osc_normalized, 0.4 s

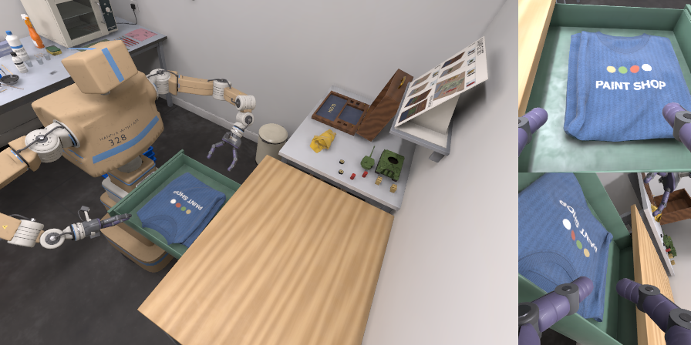R 323 -264 849, 35 88 -30, 53 8 84, 19, tips 0 -18 146, 0 18 147. L 468 160 894, -6 -78 -62, -100 0 9, 100, tips 0 59 146, 0 -58 147. Base. Camera 973 -514 1795, -27 60 -75, 86 50 10

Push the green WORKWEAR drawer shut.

[-0.312, -0.077, -0.023, 0.047, -0.396, 0.063, 0.69, 0.000, 0.000, 0.000, 0.000, 0.000, 0.000, -0.055, -0.014, 0.063, 0.003, -0.019, 0.001, -0.58, 0.000, 0.000, 0.000, 0.000, 0.000, 0.000, 0.000, 0.000, 0.000]
